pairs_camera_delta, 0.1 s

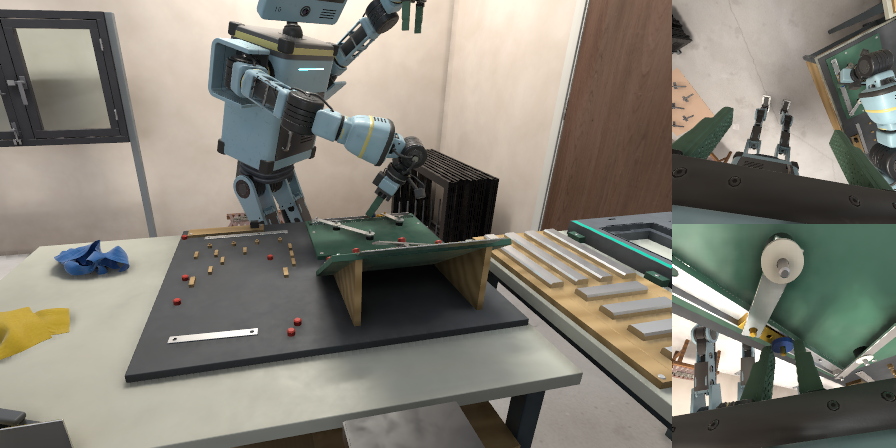R 105 -39 1136, -48 74 47, -31 36 -88, 22. L 231 -597 1175, 0 93 37, -47 33 -82, 110. Base. Camera 445, 0 -93 -38

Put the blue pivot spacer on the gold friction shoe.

R: position x=+0 y=+2 z=+1 rotation rx=+0.1 ry=+0.1 rz=+0.0 grip=+14 | L: position x=+0 y=+0 z=+0
